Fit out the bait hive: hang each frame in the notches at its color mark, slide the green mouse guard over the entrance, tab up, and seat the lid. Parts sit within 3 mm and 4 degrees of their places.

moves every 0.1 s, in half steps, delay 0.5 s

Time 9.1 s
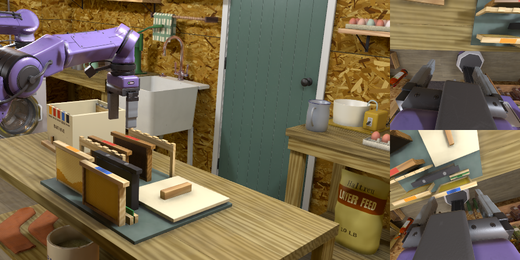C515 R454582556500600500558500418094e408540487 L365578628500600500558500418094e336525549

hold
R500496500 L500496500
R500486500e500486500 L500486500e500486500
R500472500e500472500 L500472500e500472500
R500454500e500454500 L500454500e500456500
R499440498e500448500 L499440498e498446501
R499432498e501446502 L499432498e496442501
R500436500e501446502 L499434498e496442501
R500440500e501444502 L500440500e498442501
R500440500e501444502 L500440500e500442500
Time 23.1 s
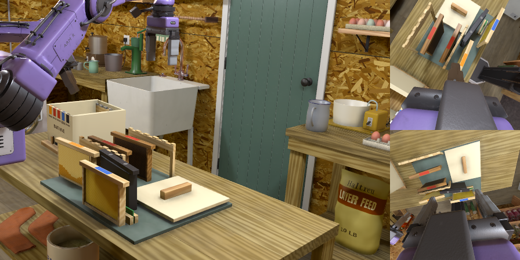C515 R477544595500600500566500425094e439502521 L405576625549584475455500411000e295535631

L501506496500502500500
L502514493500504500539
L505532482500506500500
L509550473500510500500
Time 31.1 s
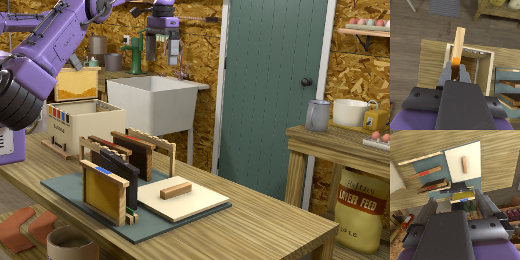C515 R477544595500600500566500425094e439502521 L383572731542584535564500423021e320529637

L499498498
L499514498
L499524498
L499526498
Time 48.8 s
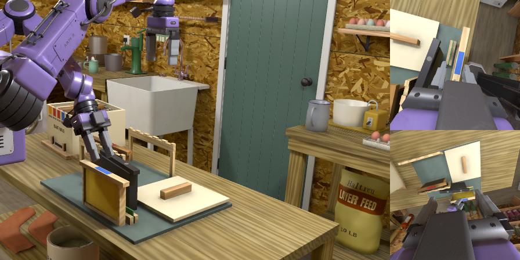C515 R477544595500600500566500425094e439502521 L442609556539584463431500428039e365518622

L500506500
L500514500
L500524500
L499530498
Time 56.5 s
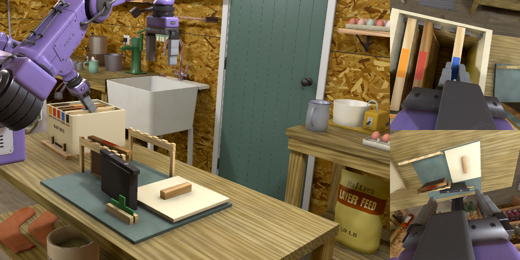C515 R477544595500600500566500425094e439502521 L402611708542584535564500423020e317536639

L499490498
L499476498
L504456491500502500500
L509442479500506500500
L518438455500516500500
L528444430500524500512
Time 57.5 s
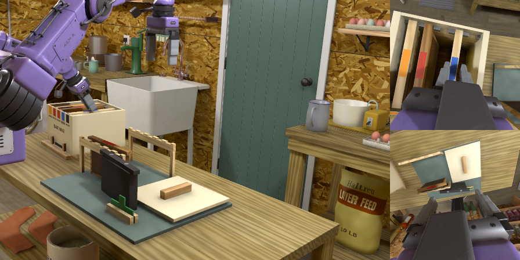C515 R477544595500600500566500425094e439502521 L402607707543584534563500422027e316535639

L557498357500552500500
L556500355500552500500
L556498355500552500500e513496502
L554498355498552501500e522496504
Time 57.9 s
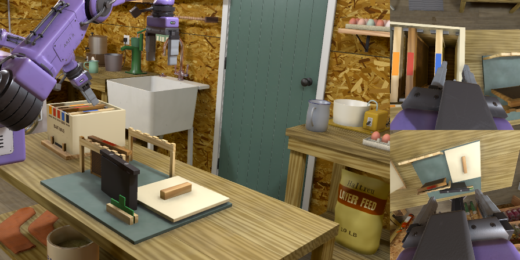C515 R477544595500600500566500425094e439502521 L407600694547584527550500413039e312533637

L552498356498552501500e526496505
L552500356498550501500e539492505
L552500356500550500500e545490506
L552504354500550500500
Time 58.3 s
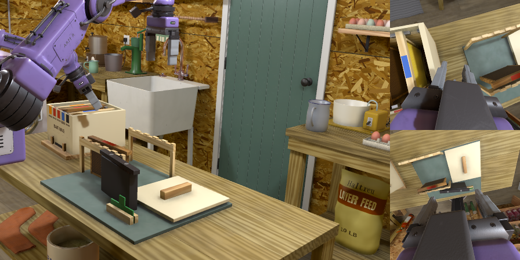C515 R477544595500600500566500425094e439502521 L416599672553584514525501403039e310532637

L552508354500552500500
L550514357498552501500
L550520357498552499500
L549526359498550501500e584508501
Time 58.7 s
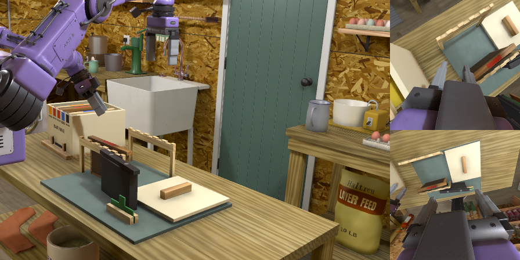C515 R477544595500600500566500425094e439502521 L424599650554584499497501400039e314531637

L549530359499550498500
L549532359500550500500
L549532357499550498500
L547530360498550501500
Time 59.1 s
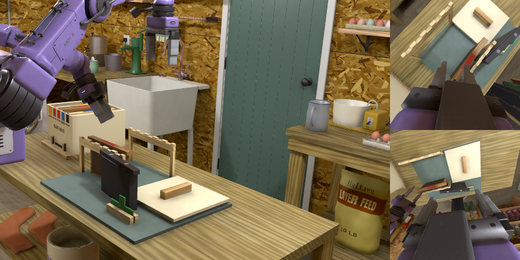C515 R477544595500600500566500425094e439501521 L433600627552584484470501405039e324529638

L544528369498546501500e598530480
L538526385500542500500
L529520413499532498500
L520514440499522498500
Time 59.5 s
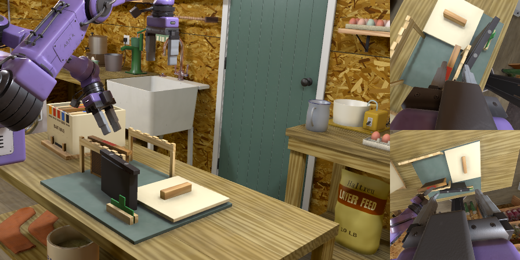C515 R477544595500600500566500425094e439502521 L440604605545584471445500416039e338530638

L511508466
hold
hold
hold
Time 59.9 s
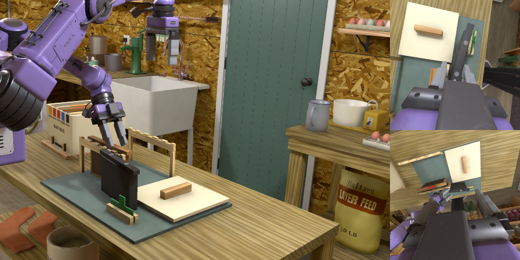C515 R477544595500600500566500425094e439502521 L447609584536584460426500433039e354534635

hold
L500506500
L500514500
L500524500
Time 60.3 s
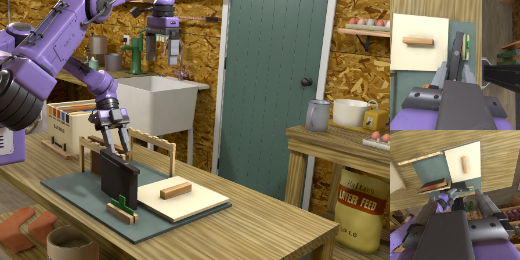C515 R477544595500600500566500425094e439502521 L450611577532584456420500441039e360536633

L500530500
L500528500
L500522500
L500514500
hold
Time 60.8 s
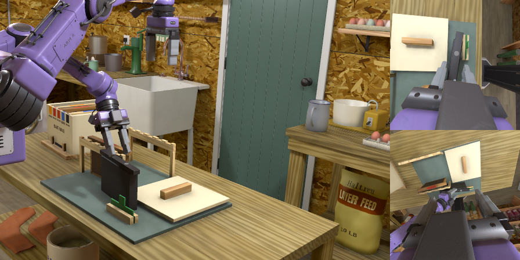C515 R477544595500600500566500425094e439502521 L450612576532584456420500441039e360536632

hold
L500500500500500500461
hold
hold
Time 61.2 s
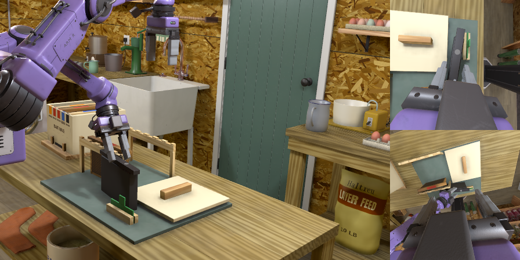C515 R477544595500600500566500425094e439502521 L450616576532584456420500441039e361538632

hold
hold
hold
L500492500
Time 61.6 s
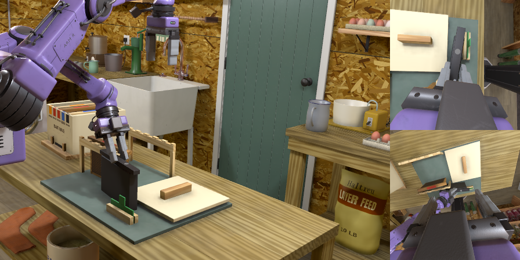C515 R477544595500600500566500425094e439502521 L450617576532584456420500441020e361539632

L500482500
L500458500
L498434501e482476503
L498404501
L498380501
L499364498
L499358498
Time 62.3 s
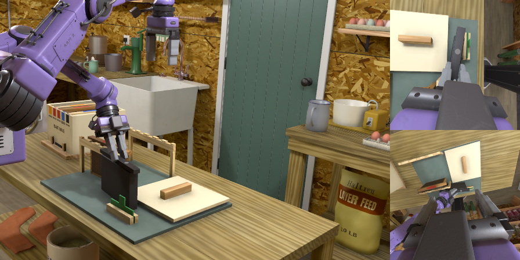C515 R477544595500600500566500425094e439502521 L450615576532584456420500441020e361538632

L497362505500498500500e473448491
L496372516500494500500
L488396539500486500500
L480422562500478500500
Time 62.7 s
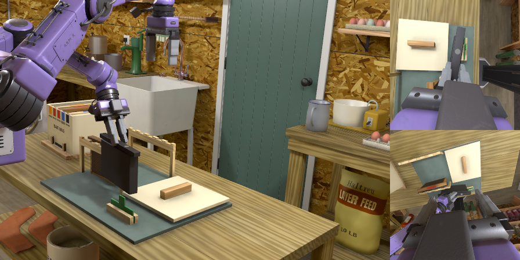C515 R477544595500600500566500425094e439502521 L450601577532584456420500440020e358533632

L471452589500466500500
L465476610500458500500
L461490624500452500500e410502520
L458496631500450500500
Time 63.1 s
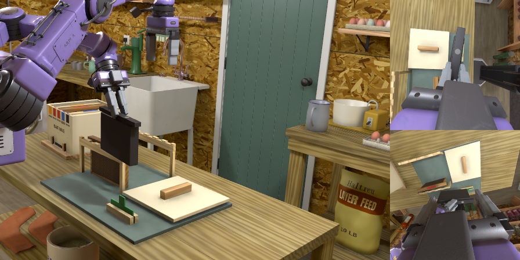C515 R477544595500600500566500425094e439502521 L450580578533584457421500439020e354524631

L457500633500450500500
L457500633500450500500
L457500633500450500500
L455500634500450500500
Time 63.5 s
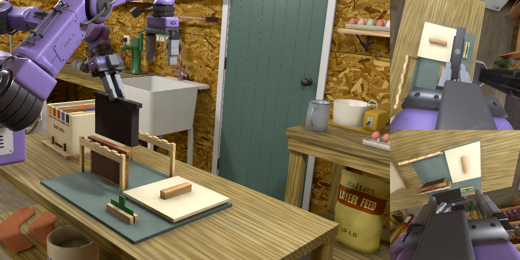C515 R477544595500600500566500425094e439502521 L445572592540584464433500426020e344519632

L456500635500450500500e438514501
L456500635500448500500e444516501
L456500635500448500500e450516500
L455500634501448502500e458514499
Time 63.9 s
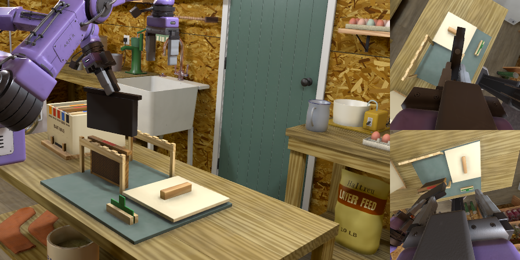C515 R477544595500600500566500425094e439502521 L439572612549584476455500411020e330521635

L453500634501450502500
L453498634501450502500
L453500634500450500500
L453498634502448499500
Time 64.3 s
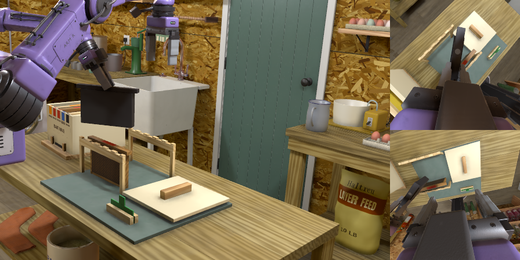C515 R477544595500600500566500425094e439502521 L432572634554584490481500402020e319523635

L451498635502448499500
L451498635502448499500
L451498633500450500500e502502501
L452500630500450500500e511502503
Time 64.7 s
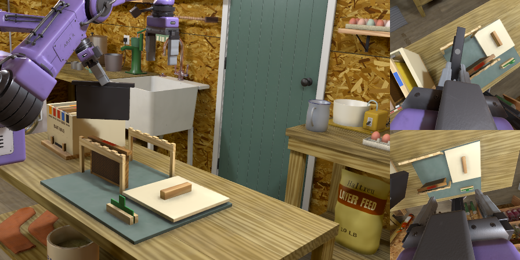C515 R477544595500600500566500425094e439502521 L425572655554584504509500400020e313525635

L456500621500454500500e516502504
L460500607501458502500e520500505
L468498584502468501500e518496503
L479496556502478499500
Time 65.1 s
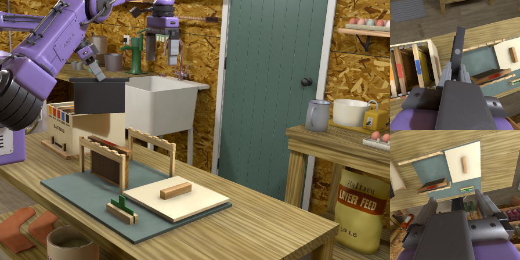C515 R477544595500600500566500425094e439502521 L417572676551584519536500407020e311525634

L488498531502488499500
hold
hold
L500498500
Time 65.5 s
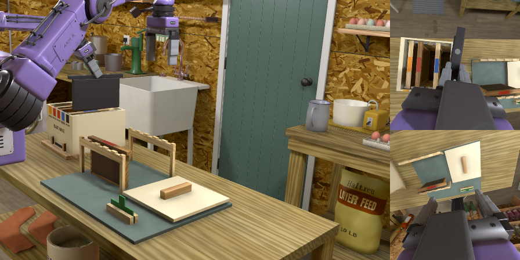C515 R477544595500600500566500425094e439502521 L410572695545584531558499418020e313525635

L500498500
hold
L500504500
L500516500
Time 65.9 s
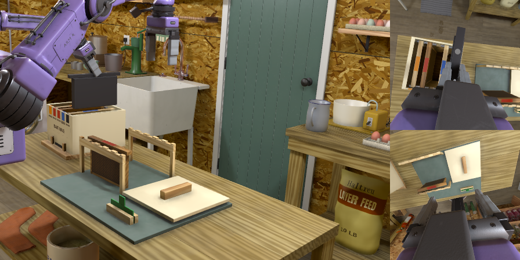C515 R477544595500600500566500425094e439502521 L408572700542584535563500423020e315525635

L500542500500498500500
L499572498
L499604498
L500626500
L500632500e510538514
L500624500e515538515
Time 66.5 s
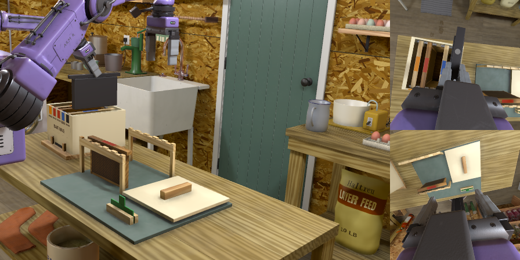C515 R477544595500600500566500425094e439502521 L408573701542584535563500423020e315525635

L498606499e514534513
L498582499e513524509
L498562499e512518507
L499546498e510514505
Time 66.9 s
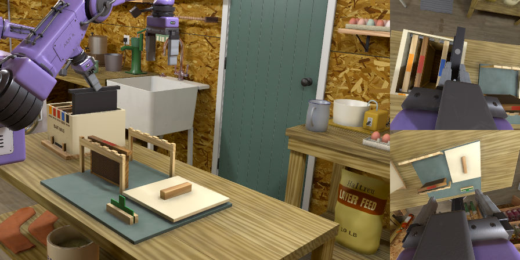C515 R477544595500600500566500425094e439502521 L408589701542584535564500423020e315528636

L499534498
L499524498
L499514498500500500510
L499508498500500500503
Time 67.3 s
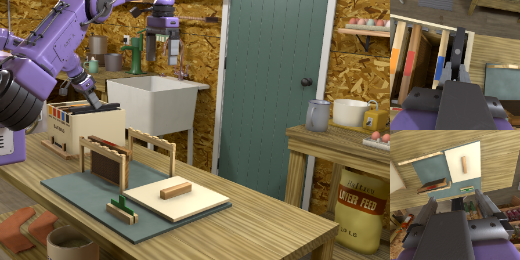C515 R477544595500600500566500425094e439502521 L408606701542584535564500423020e317533638

hold
hold
hold
hold
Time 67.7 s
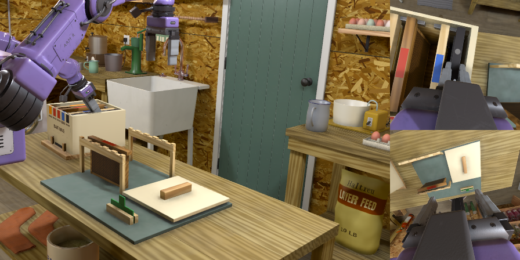C515 R477544595500600500566500425094e439502521 L408611701542584535564500423024e319535639

hold
hold
hold
hold
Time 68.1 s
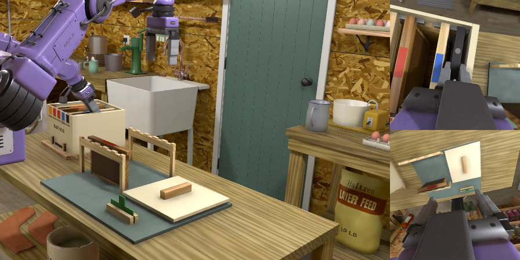C515 R477544595500600500566500425094e439502521 L408612701542584535564500423023e319535639

L500488500
L500472500
L500446500
L503424495500502500500
L507414481500508500500
L513420465500516500500
L523446441500526500500
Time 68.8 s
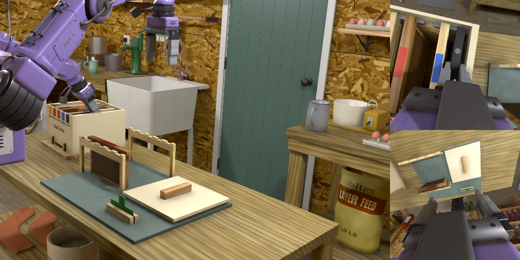C515 R477544595500600500566500425094e439502521 L408612701542584535564500423023e319535639

L530474425500536500504e480504497
L538498408500544500500e485510500
L542512399500548500500e488516501
L542518392500550500500e495514504
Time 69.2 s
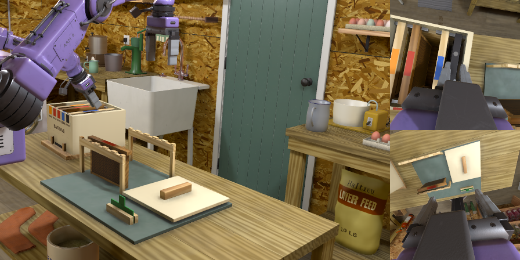C515 R477544595500600500566500425094e439502521 L408602700542584535563500423023e317532638

L543520388500552500500e501512504
L541522388500552500500e507508504
L541522388498552501500e512510505
L541522388498552501500e516510506
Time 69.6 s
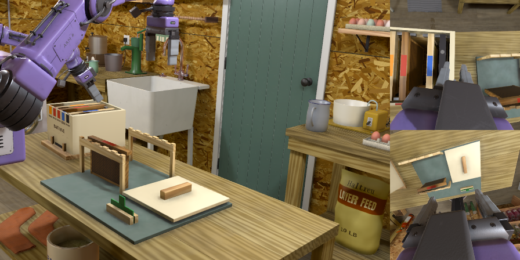C515 R477544595500600500566500425094e439502521 L412596690548584527550500413027e313531637

L541522388498552501500e525510507
L541522388500552500500e527508507
L539520389500552500500
L538520387500552500500
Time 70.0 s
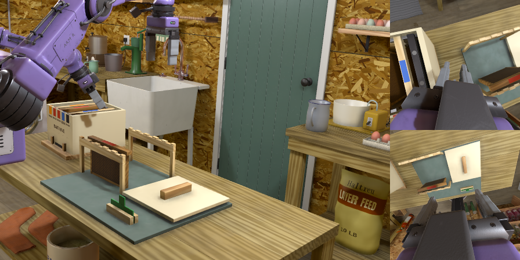C515 R477544595500600500566500425094e439502521 L419599673553584514524501403027e313533638

L538520387500552500500
L539520389500552500500
L537522390500552500500
L537522390498552501500e555516505
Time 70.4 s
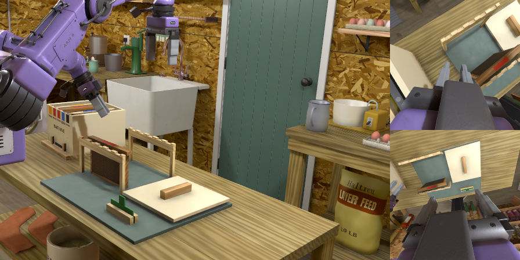C515 R477544595500600500566500425094e439502521 L426602656554584498496500400027e317534639

L535520390498552499500
L533518397498548499500
L528516409499542498500
L522512431500532500500
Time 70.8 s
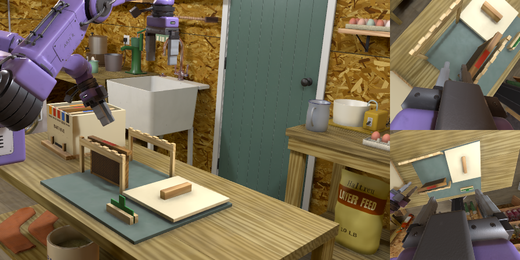C515 R477544595500600500566500425094e439502521 L432605638551584483468501405027e323535640

L515510452500522500500
L509506473500514500500
hold
hold
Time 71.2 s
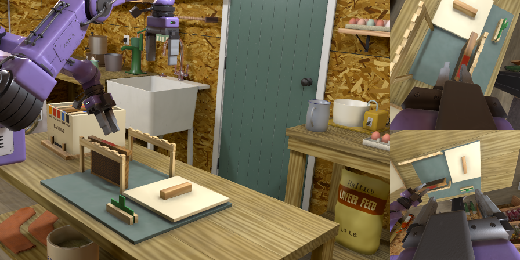C515 R477544595500600500566500425094e439502521 L437609621545584469443500418027e333537640

hold
hold
L500506500
L500514500
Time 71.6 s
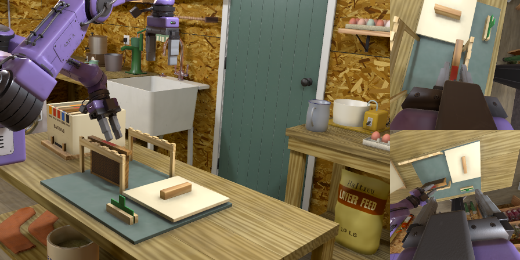C515 R477544595500600500566500425094e439502521 L440611612540584463432500427027e339538640

L500524500
L500530500
L500528500
L500522500
L500512500
